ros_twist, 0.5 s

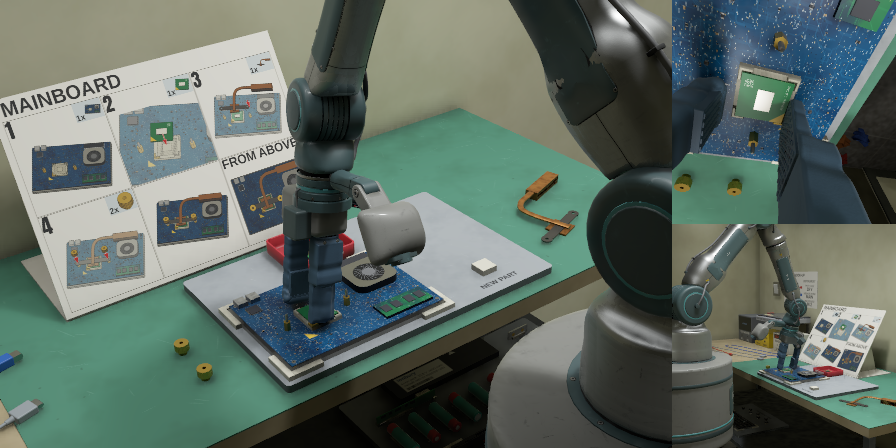R 391 240 45, -19 14 -97, -94 -31 14, 44. Camera -554 439 710, 85 -20 -49, -26 -96 -5

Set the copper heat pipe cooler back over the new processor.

twist: {linear: {x: -0.003, y: -0.001, z: 0.032}, angular: {x: 0.00, y: 0.00, z: 0.00}}
gripper: {position: 0.044}
